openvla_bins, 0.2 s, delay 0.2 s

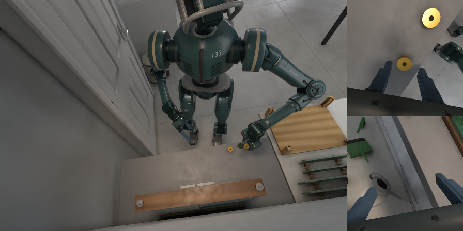R 94 108 1112, 61 75 27, -19 47 -86, 110. L 427 168 1023, 16 47 87, -38 -79 49, 48. Base. Camera 1076, -16 -47 -87

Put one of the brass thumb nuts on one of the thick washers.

128 128 128 128 128 128 255 129 131 134 128 128 128 112 128 128 128
